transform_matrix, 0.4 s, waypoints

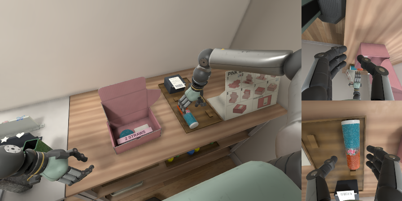R 519 -408 963, 0 2 -100, 0 100 2, 75, tips 0 -47 145, 23 45 147, 0 46 147, -23 46 147. L 365 152 1028, 5 -50 -86, 100 10 0, 26, tips 0 23 145, 23 -21 147, 0 -21 146, -23 -21 147. Base. Head -20 48. Camera 131 -28 1572, 62 -23 -75, -34 -94 0
right matrix: -1.000 0.003 0.002 0.519 0.004 1.000 0.023 -0.408 -0.002 0.023 -1.000 0.963; gripper: 0.075; thumb: 0.000 -0.047 0.145; index: 0.023 0.045 0.147; middle: 0.000 0.046 0.147; ring: -0.023 0.046 0.147
left matrix: -0.086 0.995 0.050 0.365 0.859 0.099 -0.503 0.152 -0.506 0.000 -0.863 1.028; gripper: 0.026; thumb: 0.000 0.023 0.145; index: 0.023 -0.021 0.147; middle: 0.000 -0.021 0.146; ring: -0.023 -0.021 0.147
base: 0.000 0.000 0.000
head: -0.348 0.839

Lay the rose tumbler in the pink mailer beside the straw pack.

right matrix: -1.000 0.003 0.002 0.514 0.004 1.000 0.023 -0.405 -0.002 0.023 -1.000 0.897; gripper: 0.076; index: 0.023 0.046 0.147
left matrix: -0.085 0.995 0.052 0.364 0.859 0.100 -0.503 0.152 -0.506 0.002 -0.863 1.028
